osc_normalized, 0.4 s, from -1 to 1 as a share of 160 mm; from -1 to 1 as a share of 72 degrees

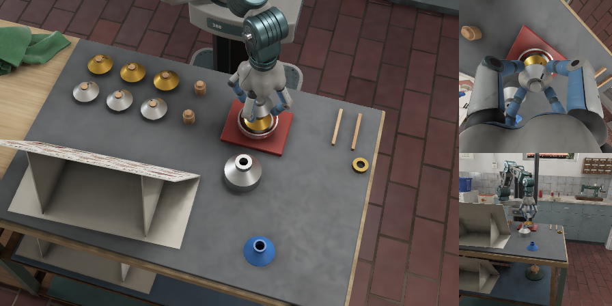R 434 158 125, 0 0 -100, 21 98 0, 62, tips 0 -41 157, 40 0 157, 0 41 157, -41 0 157. Base. Camera 1201 278 1238, -48 -12 -87, -25 97 0

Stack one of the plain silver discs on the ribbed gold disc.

[0.003, 0.001, -0.235, 0.000, 0.000, 0.000, 0.40, 0.000, 0.000, 0.000, 0.000, 0.000, 0.000, 0.000, 0.000, 0.000, 0.000, 0.000, 0.000, 0.000, 0.000, 0.000]
